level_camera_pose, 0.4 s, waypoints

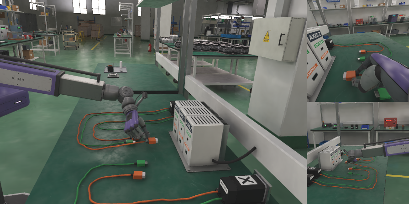R -9 453 848, 63 75 -17, -26 -1 -97, 0, tips 15 35 122, 16 65 123, 7 32 72, -8 28 66, -17 31 57. Base. Camera 499, 1 32 95, 100 -4 0
R498613462563575483474499403000t500500500i500500500m500500500r500500500l500500500 B500500500

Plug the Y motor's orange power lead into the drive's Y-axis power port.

R514613462563576485477500403000t500509497i501491498m500501501r500501499l501500502
